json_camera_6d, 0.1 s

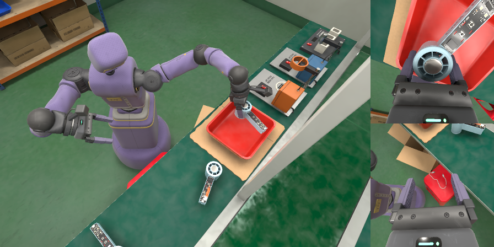R -242 21 666, 82 17 54, 17 84 -52, 68. L 234 -59 856, 29 61 74, -39 78 -49, 57. Camera 778, 2 -53 -85
{"right": {"position": [-0.242, 0.021, 0.666], "rotation": [0.544, -0.518, -0.660, 0.169, 0.838, -0.519], "gripper": 0.068}, "left": {"position": [0.234, -0.059, 0.856], "rotation": [0.875, 0.149, -0.461, -0.391, 0.779, -0.490], "gripper": 0.057}}

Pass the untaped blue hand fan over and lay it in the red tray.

{"right": {"position": [-0.242, 0.021, 0.666], "rotation": [0.544, -0.518, -0.660, 0.169, 0.838, -0.519], "gripper": 0.068}, "left": {"position": [0.233, -0.046, 0.877], "rotation": [0.876, 0.139, -0.462, -0.382, 0.784, -0.489], "gripper": 0.047}}
